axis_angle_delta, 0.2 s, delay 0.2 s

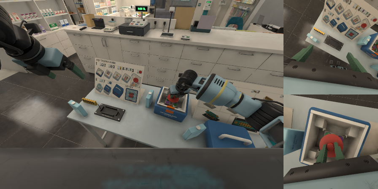R 534 -224 128, 29 3 -96, 11 -99 0, 23. L 405 299 397, 42 0 -91, -1 -100 0, 110. Base. Head 0 47. Camera 93 0 620, 68 0 -73, 0 -100 0

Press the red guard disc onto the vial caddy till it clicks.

right position: 0.0 0.0 -1.0; rotation: 0.29 -0.89 0.35 0.1; gripper: 1.3
base: 0.0 0.0 0.0
